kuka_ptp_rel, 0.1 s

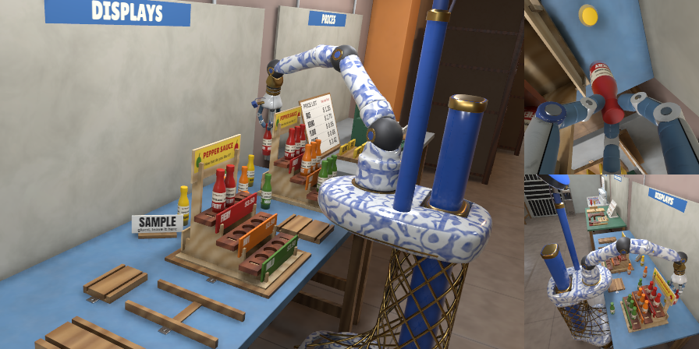R joints 39 47 27 67 -31 60 44, 620 -292 255, 15 -20 -97, 59 -77 25, 19, tips 0 -17 146, 15 8 147, -15 9 146. Torso joints 593. Base. Camera -299 1527 715, 43 -84 -32, -87 -48 9

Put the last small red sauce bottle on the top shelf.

PTP_REL {A1 -0.51, A2 -2.45, A3 1.16, A4 3.14, A5 -0.11, A6 -0.22, A7 0.95}
GRIP(3.9)
